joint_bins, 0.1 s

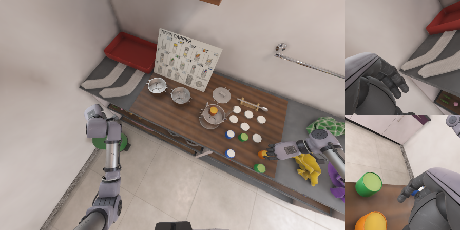R joints -18 67 82 107 -82 -130, 267 -545 102, 16 7 -98, -33 94 1, 36, tips 15 11 125, 24 82 126, 5 44 74, -11 40 66, -27 37 60. L joints 0 6 106 -26 -64 39, 499 379 175, 20 15 -97, -80 -55 -25, 32, tips 15 -23 124, 23 -71 125, 5 -70 125, -13 -70 122, -33 -71 109. Torso joints 569. Base. Camera 216 -2 856, 36 -1 -93, -3 -100 0

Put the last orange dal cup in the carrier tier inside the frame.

129 128 127 128 127 127 96 128 128 128 128 128 128 128 128 128 128 128 128 128 128 128 128 128 128 128 128 128 86 128 128 128 128 128 128 128 128 128 128 128 128 128 128 128 128 128 128 128
